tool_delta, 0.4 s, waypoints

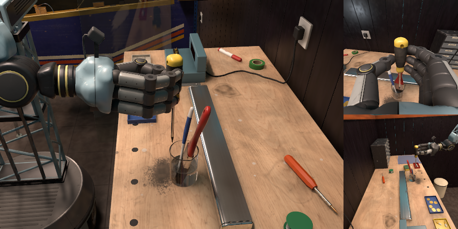R -11 320 551, 97 13 20, 20 1 -98, 26, tips 0 -26 176, 30 23 178, 0 24 178, -30 21 178. Camera 610, 0 59 81, 100 1 0

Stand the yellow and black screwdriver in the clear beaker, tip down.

R494500509500503502486t500514495i500492497m500492497r500493498
